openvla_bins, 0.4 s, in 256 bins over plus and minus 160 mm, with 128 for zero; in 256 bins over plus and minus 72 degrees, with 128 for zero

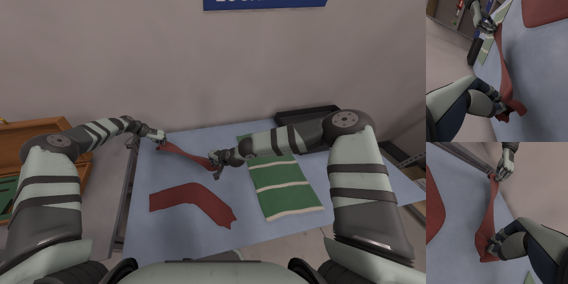R 4 105 675, -3 61 79, -61 -64 47, 0, tips 12 31 105, 18 41 105, 3 40 105, -10 38 103. L -268 8 756, 2 48 88, -100 9 -3, 0, tips 12 -30 105, 17 -43 106, 4 -42 107, -10 -39 103. Base. Head 0 50. Camera 1466, 0 -64 -77

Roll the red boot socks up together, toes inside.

135 132 118 128 126 125 1 128 128 128 128 128 128 128 128 128 128 128 128 136 137 114 125 126 125 0 128 128 128 128 128 128 128 128 128 128 128 128 128 128 128 128 128
